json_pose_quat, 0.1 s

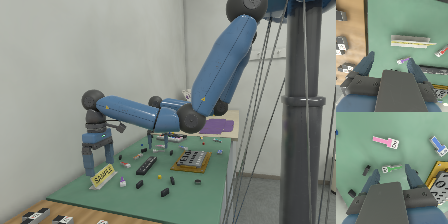R 499 -56 834, 0 0 -100, -96 -28 0, 73. L 546 343 888, 0 0 -100, 0 -100 0, 94. Base. Camera 95 885 1161, 34 -93 -15, -94 -33 -5
{"right": {"position": [0.499, -0.056, 0.834], "rotation": [0.000, 0.799, -0.602, 0.000], "gripper": 0.073}, "left": {"position": [0.546, 0.343, 0.888], "rotation": [0.000, -1.000, 0.000, 0.000], "gripper": 0.094}, "base": [0.000, 0.000, 0.000]}

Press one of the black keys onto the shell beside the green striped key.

{"right": {"position": [0.498, -0.056, 0.833], "rotation": [-0.001, 0.800, -0.600, 0.001]}}
